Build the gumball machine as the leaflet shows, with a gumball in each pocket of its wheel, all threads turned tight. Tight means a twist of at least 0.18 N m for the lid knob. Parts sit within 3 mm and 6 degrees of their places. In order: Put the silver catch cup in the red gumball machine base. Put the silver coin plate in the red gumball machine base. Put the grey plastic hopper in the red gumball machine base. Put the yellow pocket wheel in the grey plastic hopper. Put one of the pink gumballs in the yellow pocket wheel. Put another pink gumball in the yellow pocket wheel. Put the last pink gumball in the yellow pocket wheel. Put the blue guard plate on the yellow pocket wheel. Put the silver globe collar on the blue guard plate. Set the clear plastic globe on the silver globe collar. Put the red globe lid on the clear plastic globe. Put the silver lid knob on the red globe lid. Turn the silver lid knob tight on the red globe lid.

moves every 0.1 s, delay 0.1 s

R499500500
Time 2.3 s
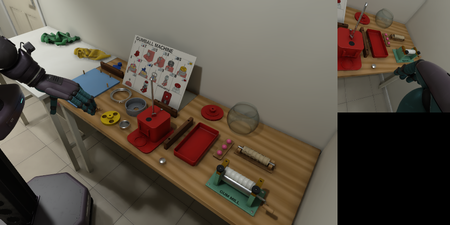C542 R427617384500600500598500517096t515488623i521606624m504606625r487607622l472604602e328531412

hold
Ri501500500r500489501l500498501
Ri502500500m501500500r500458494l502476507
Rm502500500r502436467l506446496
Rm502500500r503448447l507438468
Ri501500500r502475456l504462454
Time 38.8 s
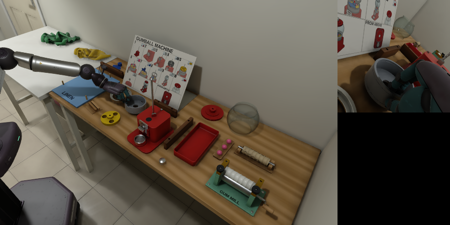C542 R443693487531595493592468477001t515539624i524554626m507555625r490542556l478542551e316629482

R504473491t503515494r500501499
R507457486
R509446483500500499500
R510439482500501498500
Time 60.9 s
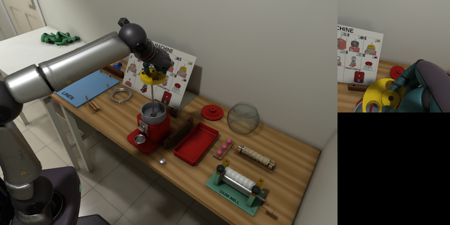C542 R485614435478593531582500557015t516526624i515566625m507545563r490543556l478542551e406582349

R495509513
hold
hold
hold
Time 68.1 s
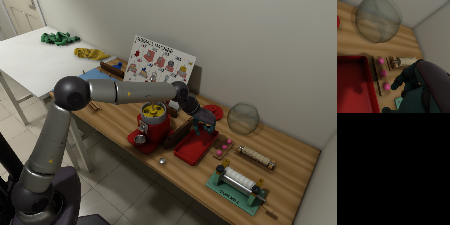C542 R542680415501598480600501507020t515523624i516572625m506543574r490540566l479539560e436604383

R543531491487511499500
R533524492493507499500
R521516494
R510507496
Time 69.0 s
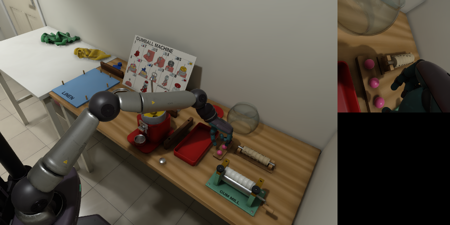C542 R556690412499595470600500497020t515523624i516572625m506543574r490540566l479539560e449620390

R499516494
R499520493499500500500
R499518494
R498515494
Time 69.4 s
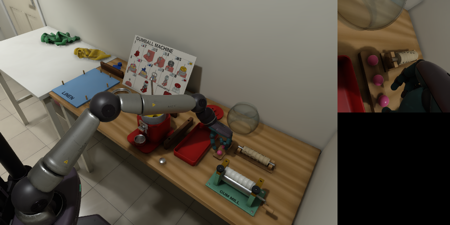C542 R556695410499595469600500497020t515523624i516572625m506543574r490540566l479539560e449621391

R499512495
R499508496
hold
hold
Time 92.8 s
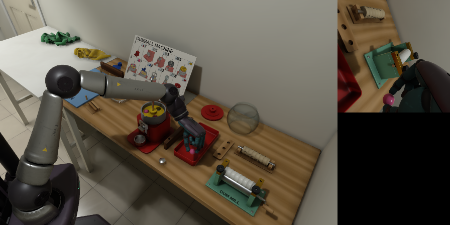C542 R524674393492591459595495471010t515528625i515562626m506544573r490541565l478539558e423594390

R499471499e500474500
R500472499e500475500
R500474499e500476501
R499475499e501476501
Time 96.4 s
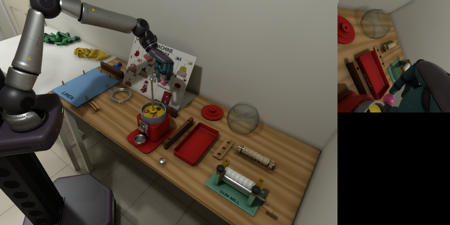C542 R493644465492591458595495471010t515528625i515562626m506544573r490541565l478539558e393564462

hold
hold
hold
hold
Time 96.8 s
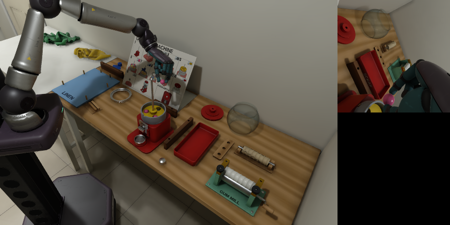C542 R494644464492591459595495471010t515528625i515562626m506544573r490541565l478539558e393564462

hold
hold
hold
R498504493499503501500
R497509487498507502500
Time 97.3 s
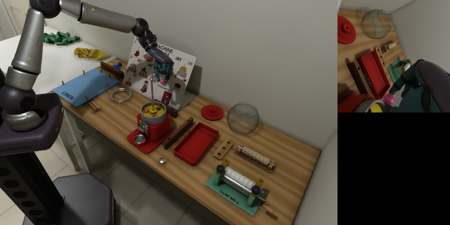C542 R493644464492591459595495471010t515528625i515562626m506544573r490541565l478539558e393564462

R496514481496513503500
R496516478494517504500
R496519475494520506500
R496521474494520506500
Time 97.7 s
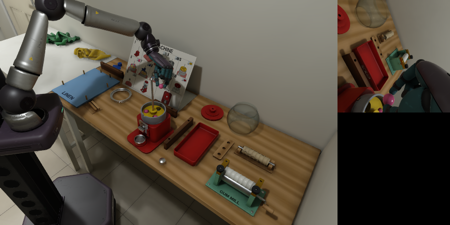C542 R492649458482588456590497456010t515528625i515562626m506544573r490541565l478539558e398570466

R495523475494520506500
R493524478495518506500
R494526484496513505500
R496528490498507503500
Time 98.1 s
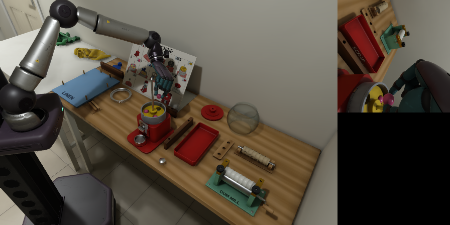C542 R490656451467583456579499438010t515528625i515562626m506544573r490541565l478539558e405576468

R498527495
R499523498500501500500
R499515498
hold
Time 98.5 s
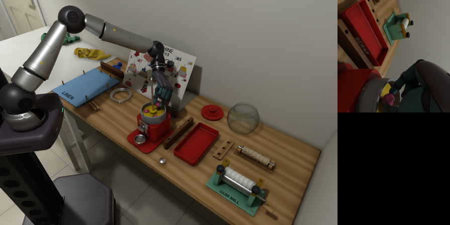C542 R489666449462582457575500434010t515528625i515562626m506544573r490541565l478539558e409582470

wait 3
Rt500501500i500499500
Rt500501500i500499500
Rt500498500i500502500
Rt500495500i500504500
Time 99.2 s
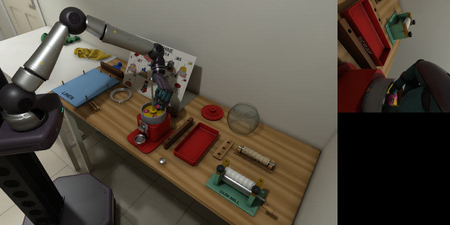C542 R489667448462582457575500433010t515528625i515562626m506544573r490541565l478539558e409583470

Ri499505500
Rt500499500
Ri500502500m500500501r500500501l500500501
Rt500502499
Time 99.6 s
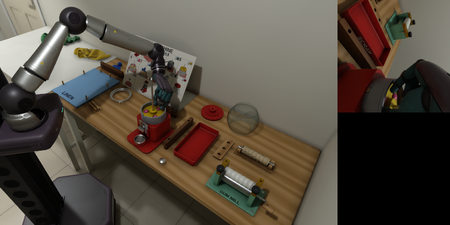C542 R489667449462582457575500433016t514524625i515567626m506544573r490541565l478539558e409583470

Rt500502499i500500499
hold
R499494500l501500500
R499483501
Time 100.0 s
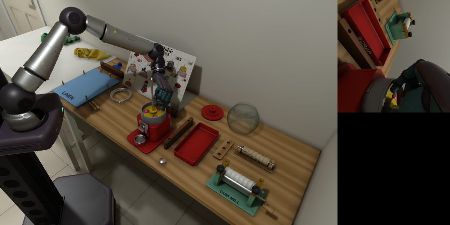C542 R489667449462582457575500433014t515527624i515567625m506544574r490541566l478539559e409583470

R498475508502497499500t500492500i500509500
R497474517504492497500
R494477530506486495500
R491480541508482494500
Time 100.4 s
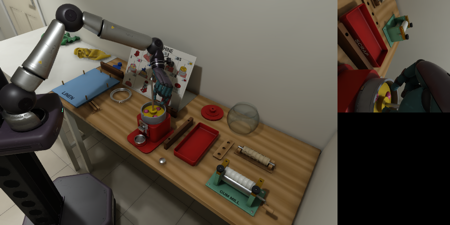C542 R489660453466584457578500438024t515520624i515574625m506544574r490541566l479539559e404577469

R488482551509480494500
R485484557510480495500
R482486560510480495500
R478489560510481496500
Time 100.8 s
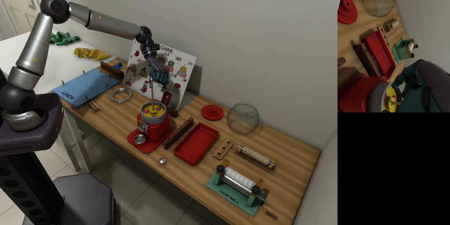C542 R485654471481590460591500458026t515519624i515576625m506544574r490541566l479539559e393569468

R472491559510481497500
R467494557510480497500
R463496555511480498500
R460499553511480499500
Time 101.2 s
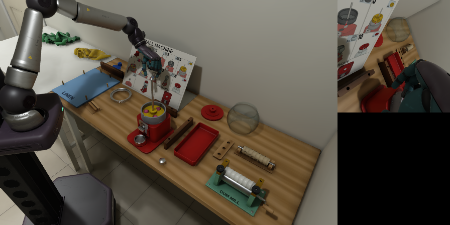C542 R476652492494595468598500481026t515519624i515576625m506544574r490541566l479539559e383564466

R458500550511481499500
R455502549511481500500
R454503548511481500500
R455503548511481501500
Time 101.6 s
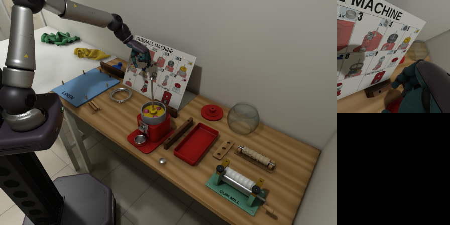C542 R462652511501598480600500504026t515519624i515576625m506544574r490541566l479539559e375560463

R456504548510481502500
R457504549510481502500
R458504550510481503500
R460504551510481503500
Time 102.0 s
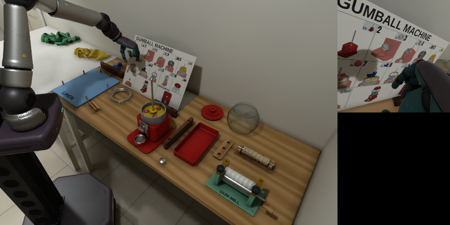C542 R448654527502600491597500525026t515519624i515576625m506544574r490541566l479539559e372558462

R463505552510481504500
R465508553510481505500
R468510554510480506500
R470513555510480506500
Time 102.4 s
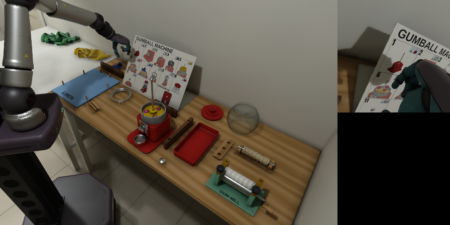C542 R435656546498600503589500546026t515519624i515576625m506544574r490541566l479539559e373560463

R474516554510480507500
R477520553510480507500
R481525550509479508500
R484530548508479508500
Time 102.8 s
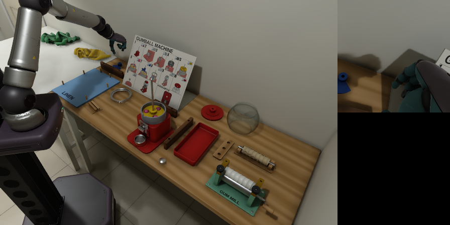C542 R423663568487598513572500569026t515519624i515576625m506544574r490541566l479539559e386568470

R488534546508479509500
R491537544507480509500
R494539540507482509500
R495540537505486507500
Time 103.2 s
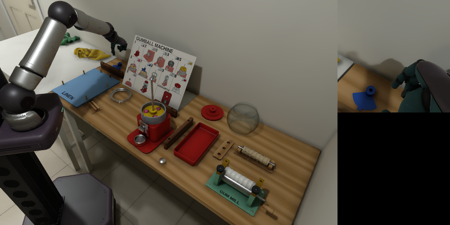C542 R419673583475596516555501584026t515519624i515576625m506544574r490541566l479539559e401581475

R496538531504491505500
R496532524
R497523515
hold
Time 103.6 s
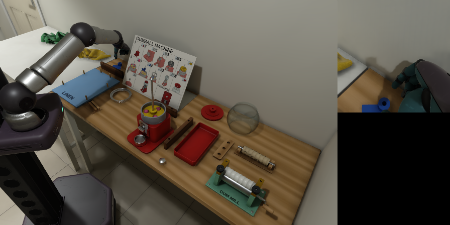C542 R417687595466593516543500590026t515519624i515576625m506544574r490541566l479539559e411603481

R499504501
hold
hold
R499508498
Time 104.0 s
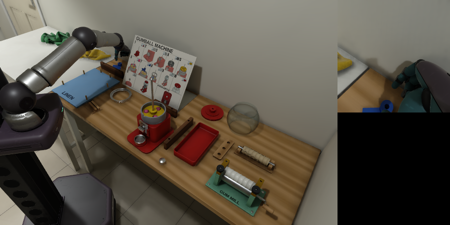C542 R416690597466593517543500590026t515519624i515576625m506544574r490541566l479539559e410606483

R499517498
R500523498
R500522498
R500518498
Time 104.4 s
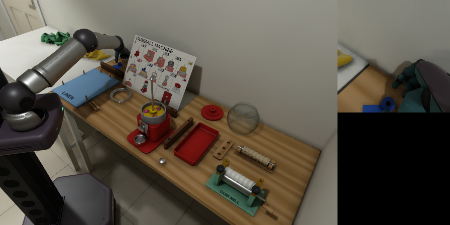C542 R417696597466593516543500590026t515519624i515576625m506544574r490541566l479539559e411611484

R499515498
R499509499
hold
hold
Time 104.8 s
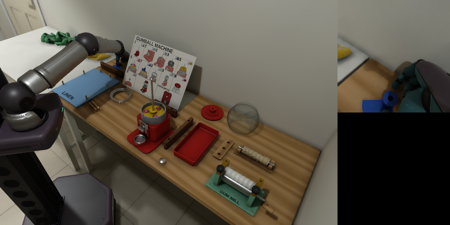C542 R417701597466593517543500590026t515519624i515576625m506544574r490541566l479539559e411613484

Rt500505500i500496500
hold
Ri500496500
Rt500504500i500496500
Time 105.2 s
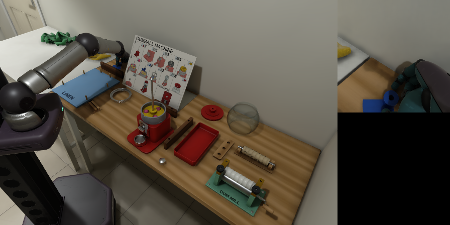C542 R416701597466593517543500590020t515523624i515572625m506544574r490541566l479539559e411614484

Ri500496500
Rt500503500i500496500
Rt500503500i500496500
Rt500503500i500496500
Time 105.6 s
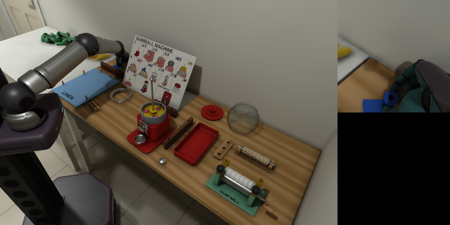C542 R416701597466593517543500590016t515526624i515569625m506544574r490541566l479539559e411614484

Rt500503500i500496500
Rt500499500i499500500
Rt500504499i500496499
Rt501509498i501491498m500500497r500500497l500500498
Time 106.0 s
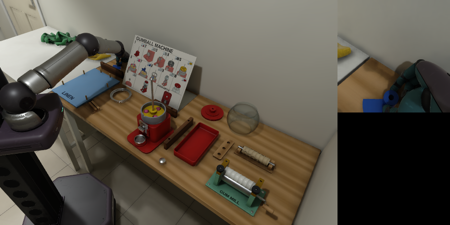C542 R416701597466593517543500590013t515527624i515566626m506544574r490541566l479539559e411614484

Rt501513497i502488497l501500497
Rm500500497r500500497
R499498499t501513497i502488497m500500497r500500497l501501497
R499493499m500500497r500500497
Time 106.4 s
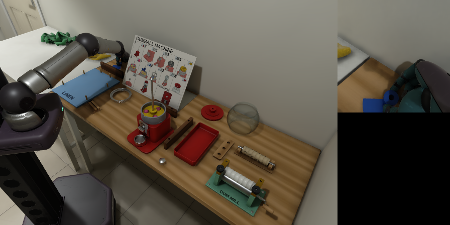C542 R416701597466593517543500590011t515529624i515565625m506544571r490541563l479539557e411614484

R499488499m500500497l500500498
R500485499i502487496m500500497r500500497l500500498
R500487498
R500490499m500500497r500501497l500501498
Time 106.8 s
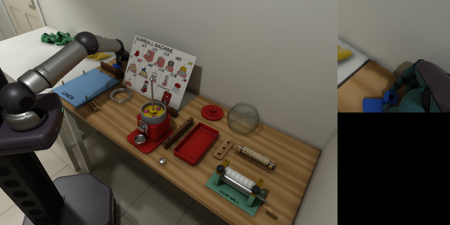C542 R417698597466593517543500590011t515529624i516565625m507544567r490541559l479540554e411611484

hold
hold
Rm500501498r499501499l500501499
hold
R499497498
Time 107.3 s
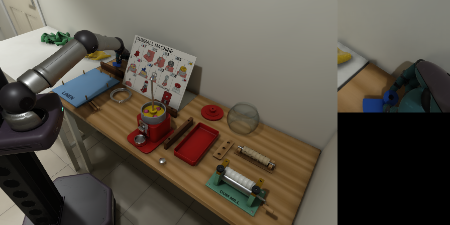C542 R417696597466593517543500590011t515529624i516565625m507545563r490542557l478541551e411610484

R500487494r500501499
R502473490
R504457483500500500500
R504447476
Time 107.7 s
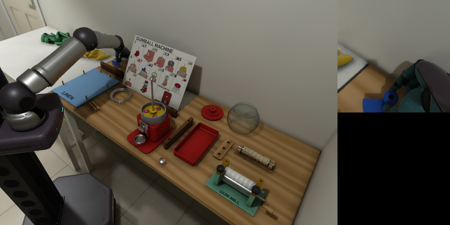C542 R417691595466593517543500590011t515529624i516565625m507545563r490543556l478541551e411607482

R503443468
R502444461
R502448455
R502452451499499500500
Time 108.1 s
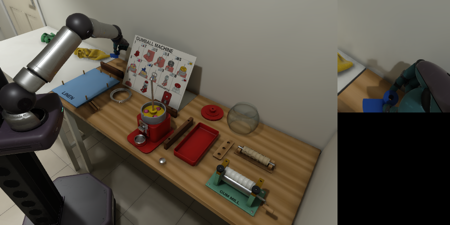C542 R419669582466593517544499590011t515529624i516565625m507545563r490543556l478541551e413584468

R504456448499499501500
R506460445
R509464442
R512466441
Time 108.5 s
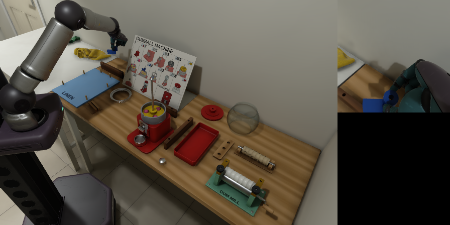C542 R420656566466593516543500590011t515529624i516565625m507545563r490543556l478541551e414573455

R516469440e505477443
R518471440
R521473440
R522475440
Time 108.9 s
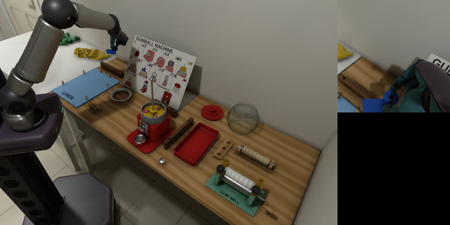C542 R426646545466593516543500590011t515529624i516565625m507545563r490543556l478541551e415563435

R523476440500499501500
R524477440
R524477440
R524477440
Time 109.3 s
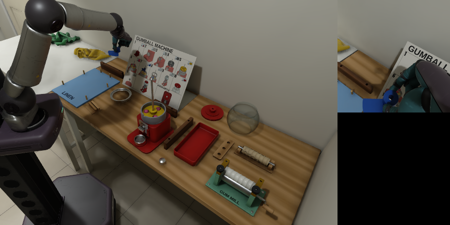C542 R435638525465592516543500590011t515529624i516565625m507545563r490543556l478541551e413558416

R524477439
R524478439
R525478439499499501500
R525479440
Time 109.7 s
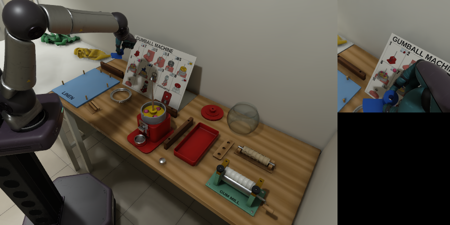C542 R443630504465592516543500590011t515529624i516565625m507545563r490543556l478541551e408556400

R526479440
R526480440
R527481440
R528482440e494507473
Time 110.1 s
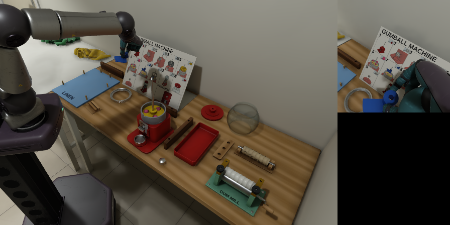C542 R453623483465592515542501591011t515529624i516565625m507545563r490543556l478541551e402556389

R529484440
R531486441
R534490443
R538495446
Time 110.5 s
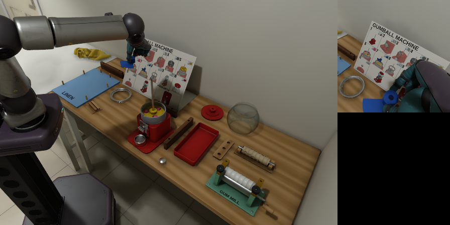C542 R463618462465592515542501591011t515529624i516565625m507545563r490543556l478541551e400558380

R540501451
R540506458
R534508468
R526509478
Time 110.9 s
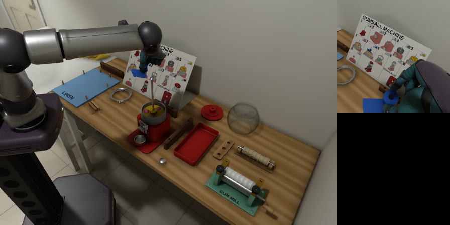C542 R478618445464592515542501591011t515529624i516565625m507545563r490543556l478541551e406564375

R515505488
hold
R501500499
hold
